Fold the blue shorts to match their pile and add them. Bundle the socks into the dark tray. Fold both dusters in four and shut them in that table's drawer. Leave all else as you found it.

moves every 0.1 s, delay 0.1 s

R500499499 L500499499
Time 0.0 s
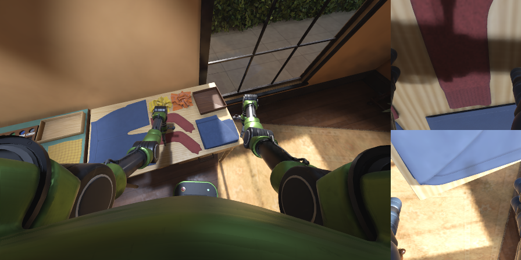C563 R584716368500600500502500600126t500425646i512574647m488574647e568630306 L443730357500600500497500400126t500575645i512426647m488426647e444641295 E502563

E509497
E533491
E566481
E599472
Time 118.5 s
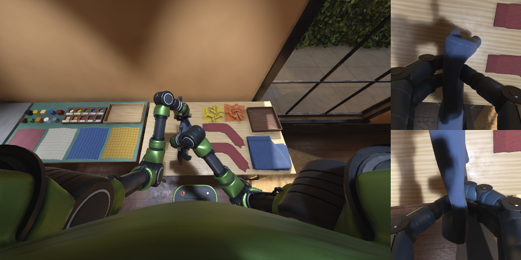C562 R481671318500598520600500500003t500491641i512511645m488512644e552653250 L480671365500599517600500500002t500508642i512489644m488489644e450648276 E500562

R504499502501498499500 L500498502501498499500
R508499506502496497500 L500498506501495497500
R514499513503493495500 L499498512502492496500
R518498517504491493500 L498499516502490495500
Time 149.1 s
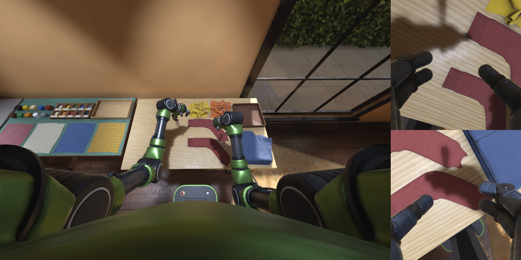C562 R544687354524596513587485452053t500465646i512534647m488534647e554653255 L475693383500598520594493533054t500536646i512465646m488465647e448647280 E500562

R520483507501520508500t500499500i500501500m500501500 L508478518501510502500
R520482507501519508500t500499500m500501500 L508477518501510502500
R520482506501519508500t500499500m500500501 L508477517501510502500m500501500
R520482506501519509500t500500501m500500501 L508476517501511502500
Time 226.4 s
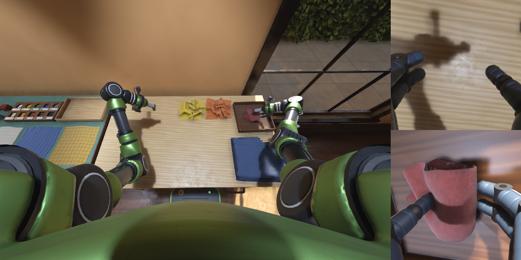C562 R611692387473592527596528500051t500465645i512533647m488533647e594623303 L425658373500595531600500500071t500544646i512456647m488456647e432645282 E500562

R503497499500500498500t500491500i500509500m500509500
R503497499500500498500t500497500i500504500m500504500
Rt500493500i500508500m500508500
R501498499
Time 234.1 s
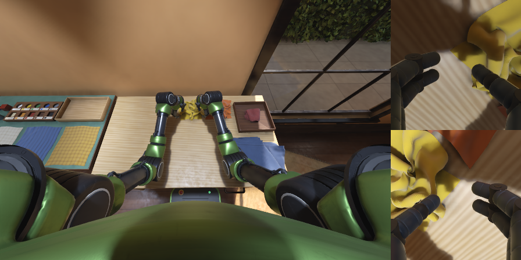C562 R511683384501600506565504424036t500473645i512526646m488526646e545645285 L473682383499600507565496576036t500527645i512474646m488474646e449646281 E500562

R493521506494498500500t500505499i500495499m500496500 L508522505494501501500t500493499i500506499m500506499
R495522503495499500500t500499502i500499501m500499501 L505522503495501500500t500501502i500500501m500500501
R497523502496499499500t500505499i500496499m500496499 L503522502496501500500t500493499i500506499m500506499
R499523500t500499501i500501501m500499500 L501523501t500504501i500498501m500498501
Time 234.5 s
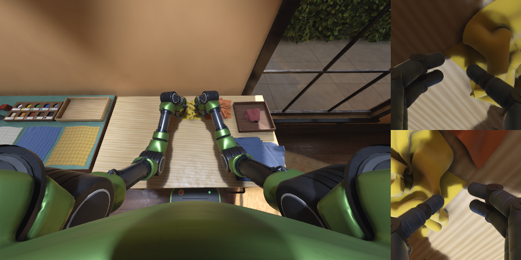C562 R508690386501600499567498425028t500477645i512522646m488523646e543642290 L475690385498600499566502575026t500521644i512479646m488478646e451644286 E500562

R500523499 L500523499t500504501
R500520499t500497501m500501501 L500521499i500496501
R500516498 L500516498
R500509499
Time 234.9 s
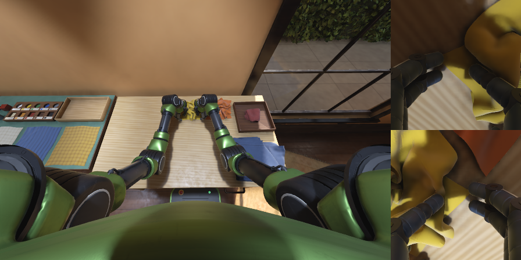C562 R508698386502600498567497426029t500477645i512523647m488523646e542641291 L475698385498600498567503575030t500524645i512477646m488477647e451643287 E500562

L500504499
hold
hold
hold
R501500498t500498501 L500501499499500501500t500498500i500501500m500502500
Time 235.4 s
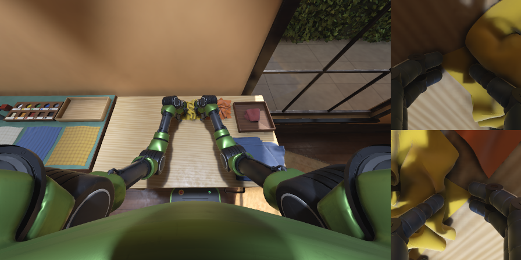C561 R508699387502600498567498426028t500478645i512523647m488523647e542641292 L475700385498600498567502575030t500524645i512477646m488477647e451644288 E500562

R501496498 Lt500492498i500506499m500507499
R502492497 Lt500497499i500502499m500503499
R502488497t500498501 L500500499499500501500t500491497i500508498m500508498
R502487496t500499500 Lt500504502i500498501m500498501
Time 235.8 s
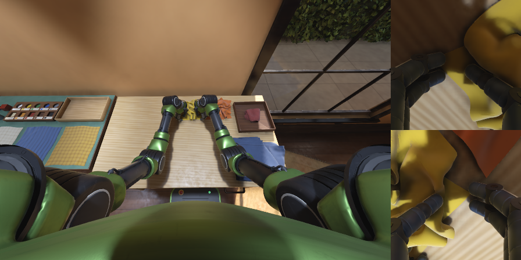C562 R508698386502600498567497426030t500476646i512523647m488523647e543641291 L475700385498600497567503575022t500519644i512480646m488481646e451643288 E500562

R503489496t500501500 Lt500505502m500497501
R504493495 L500499499t500508503
R505496494 Lt500504501i500499500m500500501
R507499492 Lt500501501i500501500m500501500
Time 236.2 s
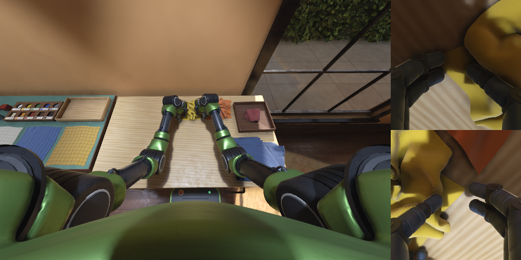C562 R509695385502600498567497426030t500476646i512523647m488523647e543642290 L475699385497600497567504575025t500521645i512479647m488479647e451643288 E500562

R508501491 L501501499499500501500t500495499i500505499m500505499
R507504492 L501501500498500501500t500498501i500503500m500502500
R505506494 L501501499498500502500t500497499i500503499m500504499
R502508497 L500501499498500502500t500491497i500507498m500509498
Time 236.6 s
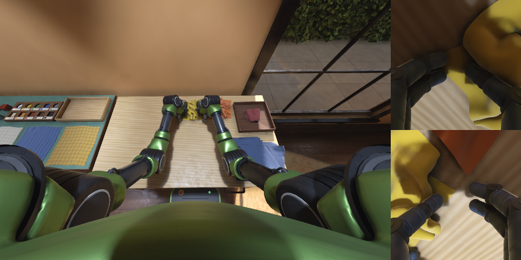C562 R512696383502600498567497426029t500477646i512523647m488523647e544643287 L476699385497600496567505574019t500518645i512482646m488482646e451643289 E500562

R501509498 L500501499498500502500t500499500i500501500m500501500
R499507500 L500500500497500502500t500497499i500503499m500503499
R497504503 L501499500497500502500t500502502i500500501m500500501
R493501506 Lt500500502i500502501m500503501
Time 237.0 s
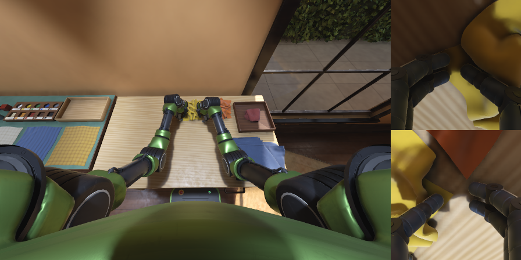C562 R512698382502600498567497426029t500477646i512523647m488523647e545644286 L476700385494600493566509574011t500514643i512485645m488486646e452642290 E500562

R491500509 L502500501
R491499509 L502500501t500499502i500503501m500504501
R493499507 L502501501t500498501i500504500m500505500
R496502504 L502501501t500498501i500505500m500505500
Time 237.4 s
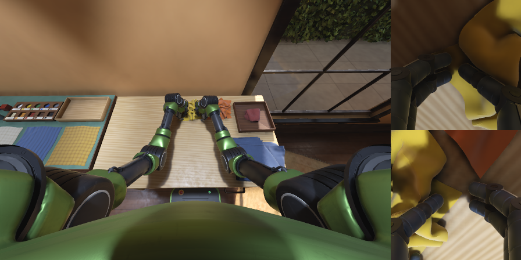C562 R509699385502600498567497426029t500477646i512523647m488523647e543642290 L476699386494599492566510574006t500511644i512487647m488489647e453641292 E500562

R498503502 L502501501t500497501i500505500m500506500
Li500505500m500506500
R500501499 Lt500497501i500505500m500506500
Rt500499500 Lt500496501i500505500m500507499
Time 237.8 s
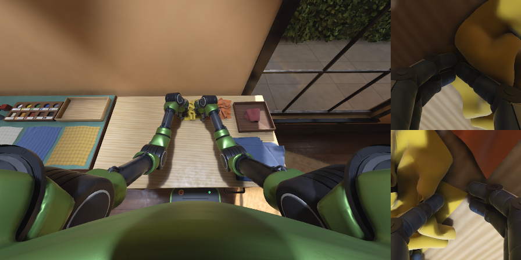C562 R508699386502600498567497426029t500477646i512523647m488523647e543641291 L477699387494599492566510574000t500508645i512492647m488494648e453641293 E500562

Lt500496500i500505500
Rt500498500 Lt500495500i500505500
Lt500493496i500506497m500508496
Lt500485492i500512494m500515493
L499501498t500478487i500517490m500520489
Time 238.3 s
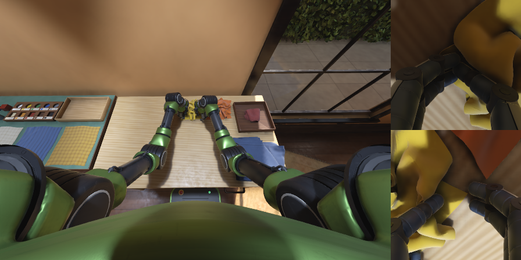C562 R508699386502600498567497426029t500477645i512523647m488523647e543641291 L477699387494599492566510574000t500505646i512496647m488496648e453641293 E500562

L498498498501500500500m500519490
L497496497502500499500t500481489
Rt500498501 L496492496504500497500i500515492
L495490495504500496500
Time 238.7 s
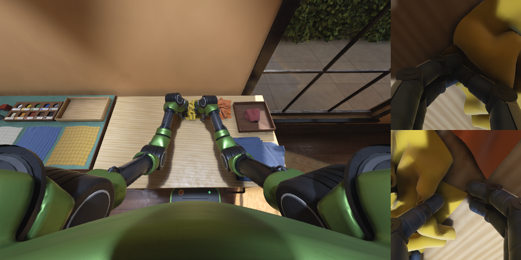C562 R508699386502600498567497426029t500477645i512523647m488523647e543641291 L476699386494600493566510574000t500501644i512498646m488499647e453641292 E500562

Rt500497501 L494488495505500496500m500517491
L494489495504500497500
L495491496503500497500t500504501i500498501m500497500
L497494497502500498500
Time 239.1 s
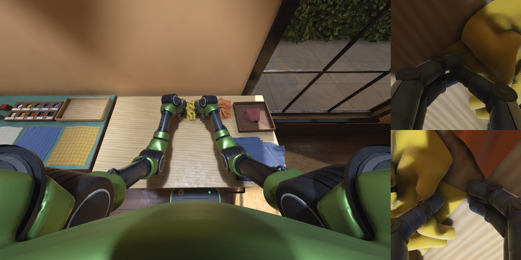C562 R508699386502600498567497426029t500476645i512523647m488523647e543641291 L474696385498600498567503575000t500501644i512498646m488499647e451644287 E500562

Lt500503501
Lt500495498i500504498m500504498
Lm500504498
Lt500499500i500501499m500501499
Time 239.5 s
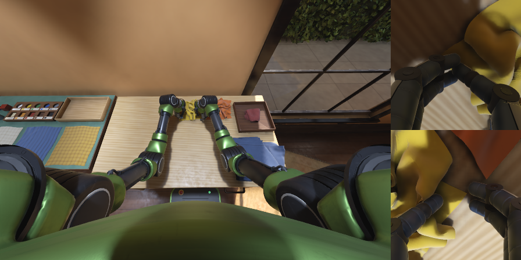C562 R508699386502600498567497426030t500476645i512523647m488523647e543641291 L474694384500600500567500575000t500503645i512497646m488497647e450644286 E500562

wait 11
L499500499t500501500i500500499m500500499
Lt500505500i500496500m500496500
Lt500508500i500493500m500493500
L500500499t500508501i500493501m500493501
hold
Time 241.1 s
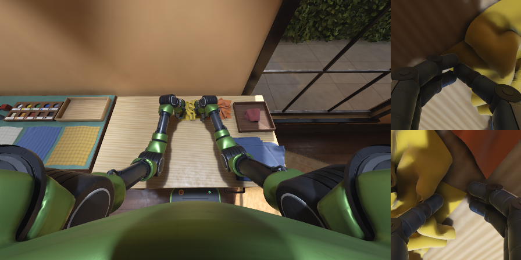C562 R508699386502600498567497426030t500476645i512523647m488523647e543641291 L474694384500600500567500575000t500507645i512493646m488493646e450644286 E500562

Li500498500m500498500
Lt500504500i500496500m500496500
L500500499
hold
Lt500501500i500499500m500499500
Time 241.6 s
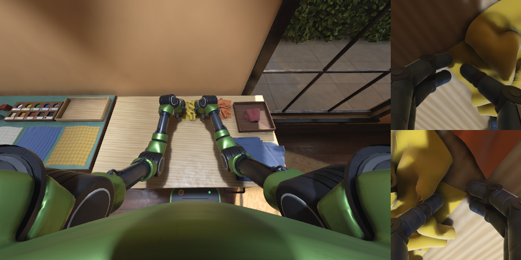C562 R508699386502600498567497426030t500476645i512523647m488523647e543641291 L474695384500600500567500575010t500514645i512487646m488487647e450644286 E500562

Lt500503500i500497500m500497500
L500500498
Rt500498501
hold
Lt500503500i500497500m500497500
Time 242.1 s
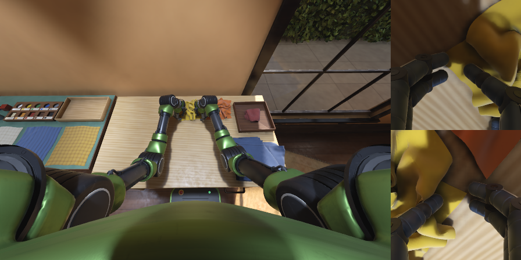C562 R508699386502600498567497426030t500476646i512523647m488523647e543641291 L473695384500600500567500575018t500518645i512483647m488483647e450645285 E500562

L500500499
Lt500502500
hold
Lt500503500i500497500m500497500
L499500499
Lt500502500
hold
L500500499t500501500i500498500m500498500
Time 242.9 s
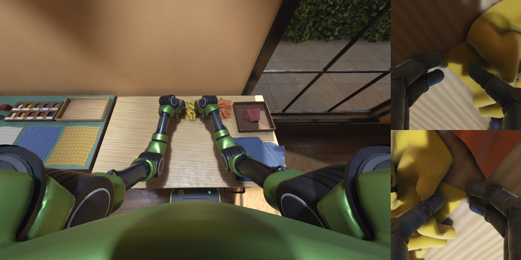C562 R508699386502600498567497426030t500476646i512523647m488523647e543641291 L473695384500600500567500575027t500523645i512479647m488479647e450645285 E500562

hold
Li500499500
Lt500501500
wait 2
L501500499500501500500
L502501500
Rt500497500 L503503501
L504504502500502500500
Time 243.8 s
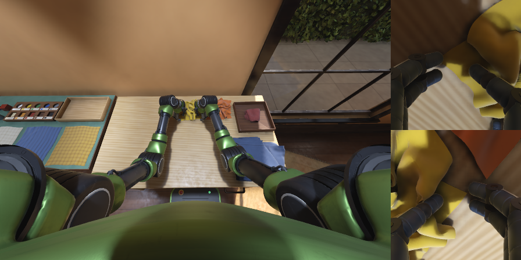C562 R508699386502600498567497426030t500476646i512523647m488523647e543641291 L473696384500600500567500574030t500524646i512477647m488477647e450645285 E500562

L505504503
L505504503500502500500
L505503504
Rt500499501 L505503503500501500500
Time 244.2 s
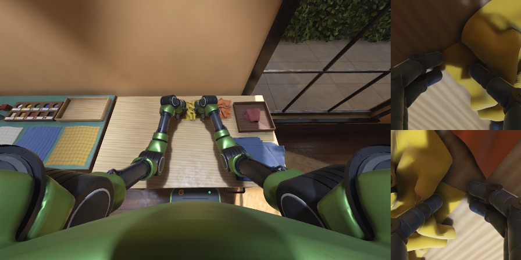C562 R508699386502600498567497426030t500475645i512523647m488523647e543641291 L475697385500600500568500573030t500524646i512477647m488477647e450644287 E500562

L504504503
L503504502
L502504502
Rt500499500 L501503501
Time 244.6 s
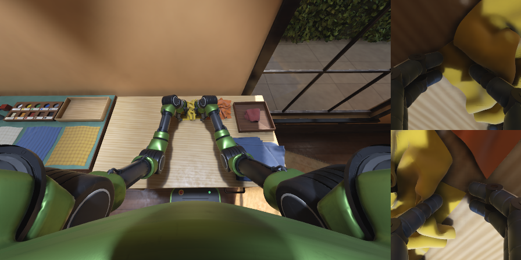C562 R508699386502600498567497426030t500476646i512523647m488523647e543641291 L476699386500600499569501572030t500524646i512477647m488477647e451643288 E500562

L501502500
hold
L500501499
hold
Rt500500501
hold
Lt500496499i500503499m500503499
Lt500489497i500509498m500509498
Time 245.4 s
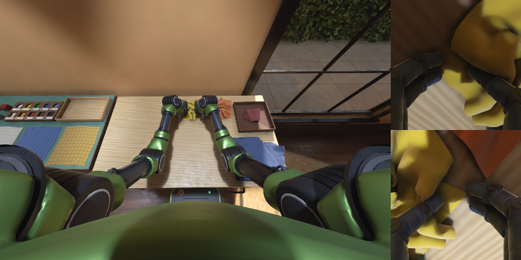C562 R508699386502600498567498426030t500476646i512523647m488523647e543641291 L477699387500600500569500572030t500524645i512477647m488477647e451643289 E500562

Lt500482493i500514495m500514495
Lt500483494i500514496m500514496
Lt500486494i500512496m500513496
Rt500500499 Lt500511506i500492504m500493504
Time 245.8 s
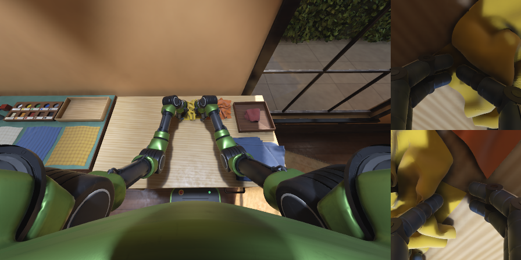C562 R508699386502600498567498426030t500476646i512523647m488523647e543641291 L477700387500600499569501572000t500507639i512490643m488490643e451643289 E500562

Lt500513506i500491504m500491504
Lt500513506i500491504m500491504
Lt500501501i500500501m500499501
Lt500493498i500506499m500506499
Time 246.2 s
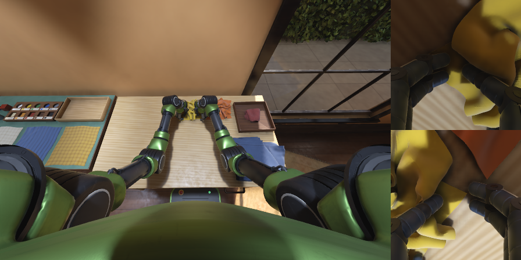C562 R508700386502600498567497426030t500476645i512523647m488523647e543641291 L477700387500600500569500572014t500516645i512485646m488485646e451643288 E500562

Rt500500501 Lt500485494i500511496m500512496
Lt500483492i500513495m500513495
Lt500479488i500517492m500517492
Lt500482489i500516492m500516492
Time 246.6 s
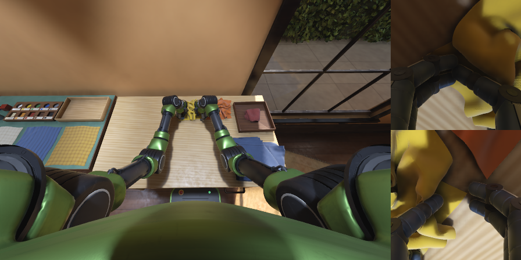C562 R508699386502600498567497426029t500477645i512523647m488523647e543641291 L477700387500600499569501572000t500503639i512495643m488495643e451643288 E500562

Lt500508506i500497504m500497504
Lt500509508
Lt500508507i500497504m500497504
Rt500499500 Lt500502504i500501502m500501502
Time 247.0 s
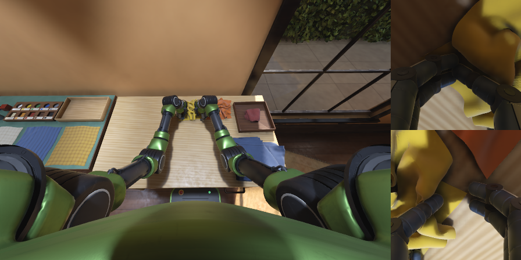C562 R508699386502600498567497426029t500477646i512523647m488523647e543641291 L477700387500600500569500572000t500506644i512494645m488494645e451643288 E500562

Lt500497501i500503501m500503501
Lt500496500i500504500m500504500
Lt500495500i500505500m500505500
Lt500490495i500508496m500508496
Lt500478487i500518491m500518491
Lt500468477i500526484m500527484
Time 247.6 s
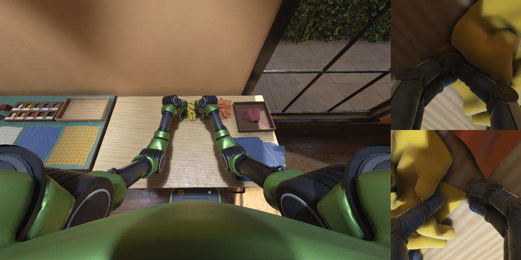C562 R508699386502600498567497426030t500476645i512523647m488523647e543641291 L477699387500600500569500572000t500504646i512496647m488496647e451643289 E500562

Lm500525485
Lt500473481
Lt500478484i500519488m500519488
Lt500484488i500515491m500514491
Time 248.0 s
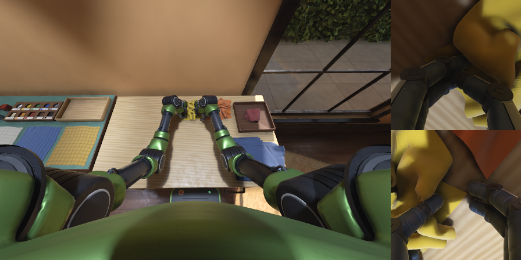C562 R508699386502600498567497426030t500476645i512523647m488523647e543641291 L477700387500600499569501572000t500492639i512506642m488507642e451643288 E500562

Rt500500501 Lm500514491
Lt500513507i500489505m500489505
R500499499
Lt500512506
hold
Lt500511504i500492504m500492504
Lm500491504
Lt500512504i500491504
Rt500499500
L500500499t500509503i500492504m500492504
R500501499 L500501498
Lt500510504i500490505m500490505
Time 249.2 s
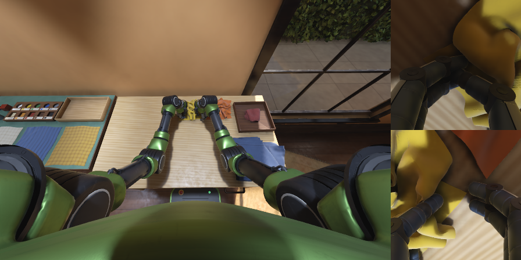C562 R508699386502600498567497426030t500476646i512523647m488523647e543641291 L477700387500600499569501572000t500496640i512505643m488505643e451643288 E500562

Rt500499500 L500501498501501500500
L500501499t500501500i500497502m500497502
Lt500490494i500506497m500506497
Rt500499500 Lt500481486i500514491m500514491
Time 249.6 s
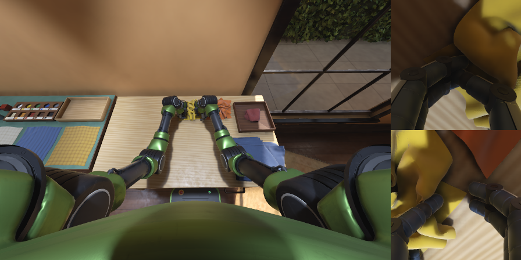C562 R508699386502600498567497426029t500476646i512523647m488523647e543641291 L477700386500600500570500572000t500496640i512505643m488505643e451643288 E500562

Lt500481486i500515490m500515490
Lt500482487i500514491m500514491
hold
Rt500499500 L499499499t500483488
L497499498
L494499498
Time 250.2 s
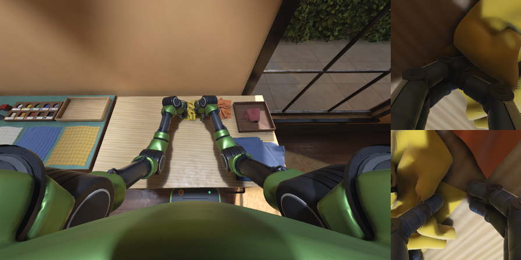C562 R508699386502600498567497426030t500476645i512523647m488523647e543641291 L476701386500600500570500572000t500493638i512507641m488508641e451643288 E500562

L491499497t500483488
L487499496500501500500
L485499495
L484499495500501500500
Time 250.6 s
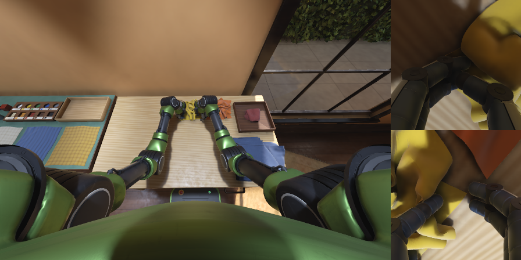C562 R508699386502600498567497426030t500476645i512523647m488523647e543641291 L474701386500600500570500572000t500492639i512507641m488508641e450644287 E500562

L484499496500501500500
L484499496500502500500
Rt500499501 L483499496
L483500495
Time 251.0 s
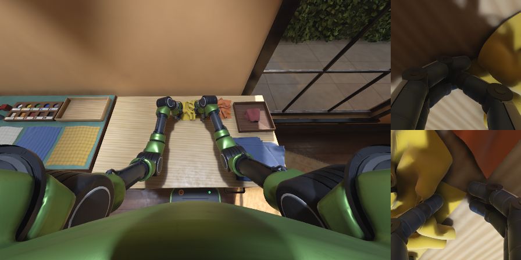C562 R508699386502600498567497426030t500476645i512523647m488523647e543641291 L468701384500600500571500570000t500492639i512507641m488508641e448645285 E500562

L484500495500501500500
L484500495t500513506i500489505m500488505
L484499495500502500500i500489506
L484499496m500489505
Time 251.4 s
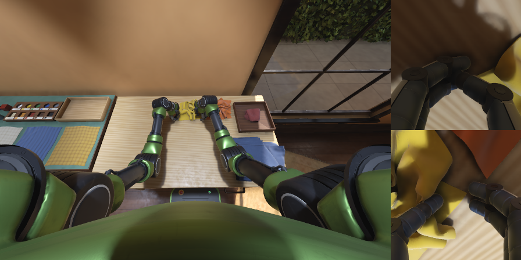C562 R508699386502600498567497426030t500476646i512523647m488523647e543641291 L462701383500600500572500569000t500493639i512506642m488506642e446645284 E500562

L483499496t500509504i500492504m500492504
L484499495500501500500t500510504i500491504m500491504
L483500495
L484500495500502500500t500511504i500490505m500490505
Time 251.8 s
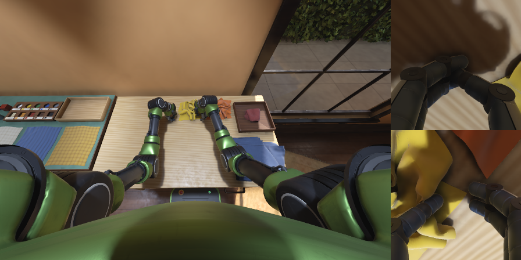C562 R508699386502600498567497426029t500476646i512523647m488523647e543641291 L457701382500600500573500568000t500495640i512505643m488505643e444646283 E500562

L487500496t500510504
L490499497i500490505m500490505
L494499498t500510503
Li500489505m500489505
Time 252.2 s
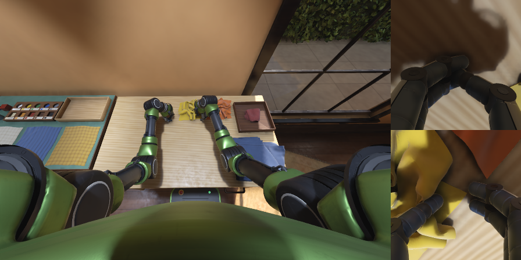C562 R508699386502600498567497426029t500476646i512523647m488523647e543641291 L452701381500600500574499567000t500496640i512505643m488505643e443646282 E500562

Lt500510503
hold
L500499499t500509503
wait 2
Lt500509502
Lm500488506
Li500488506m500488506
L501497499t500510502i500487506m500487506
L502492500t500512503i500485507m500485507
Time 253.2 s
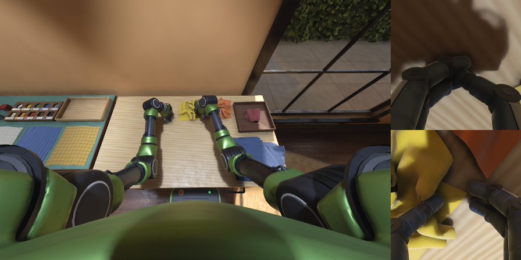C562 R508699386502600498567497426029t500476646i512523647m488523647e543641291 L451701380500600500574500567000t500498639i512507642m488507642e443646282 E500562

L504486501t500521503i500476507m500476507
L507481501t500521504i500478508m500478508
L510482502t500523504i500476508m500476508
L512485503t500523506i500475510m500474510
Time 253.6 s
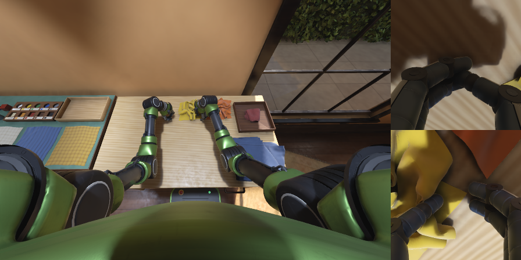C562 R508699386502600498567497426029t500476646i512523647m488523647e543641291 L452697381500600500574500567000t500501636i512509639m488509639e443646282 E500562

L515490504499499501500t500525505i500467510m500467510
L518493506t500524505i500473510m500473510
L522495508t500525505i500466511m500466511
L524496509500499500500t500526507
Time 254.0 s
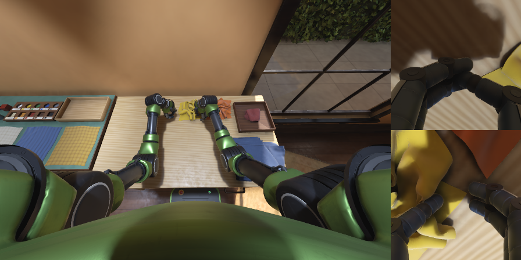C562 R508699386502600498567497426029t500476646i512523647m488523647e543641291 L457693382499600500574501568000t500503635i512509637m488509637e445645284 E500562

L526497508500499500500t500524506i500472509m500472509
L526496508t500508502i500488501m500488501
L526497507500499500500t500506502i500490500m500490500
L524498506t500502502i500494499m500494499
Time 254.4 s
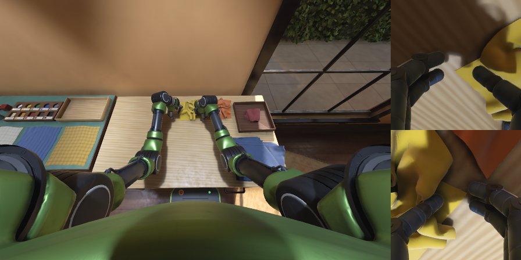C562 R508699386502600498567497426029t500476646i512523647m488523647e543641291 L465692386499600499573501568034t500529641i512478648m488478648e447644288 E500562

L522500504500499501500t500503502i500495499m500495499
L519502502500499501500t500501501
L517508500t500500501
Rt500498500 L513515500t500499501
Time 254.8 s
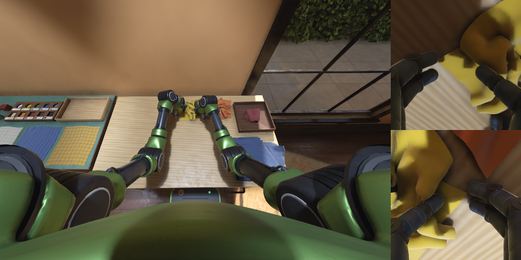C562 R508699386502600498567497426029t500476646i512523647m488523647e543641291 L473692387498600499572502569044t500532643i512471647m488471647e450642290 E500562

L508518499m500501500
L504516499t500499501i500501500
L501511499t500499501
L500506499
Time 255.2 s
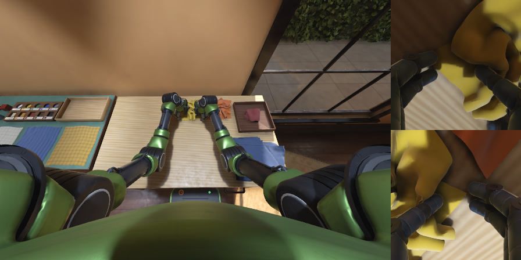C562 R508699386502600498567497426030t500476645i512523647m488523647e543641291 L476697388498600499572502569043t500531644i512471647m488471647e451642290 E500562

Lt500498500i500501499m500500499
Lt500499500
Rt500499501
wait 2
L500501499
L500502499
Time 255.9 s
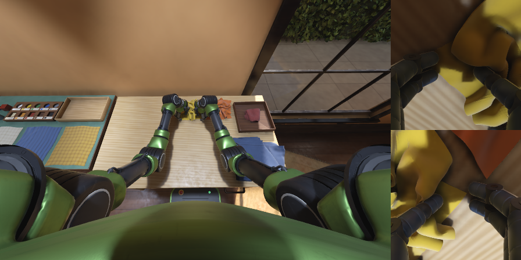C562 R508699386502600498567497426030t500476646i512523647m488523647e543641291 L476699388498600499572502569041t500530645i512472646m488472646e451642290 E500562

L500503499
hold
L500502499
Lt500500501
hold
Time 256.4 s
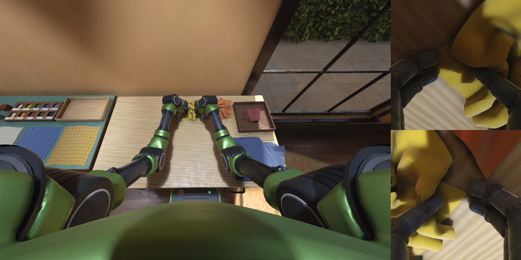C561 R508699386502600498567497426030t500476646i512523647m488523647e543641291 L476700388499600499572501569040t500529645i512472646m488471646e451642290 E500562

Lm500501500
hold
Lt500500501
Lt500496499i500503499m500503499
Lt500487496i500510498m500509498
L499502498t500476491i500518495m500518495
Rt500499500 Lt500470486i500524492m500524492
Rt500499500 L499500498t500476488i500521492m500521492
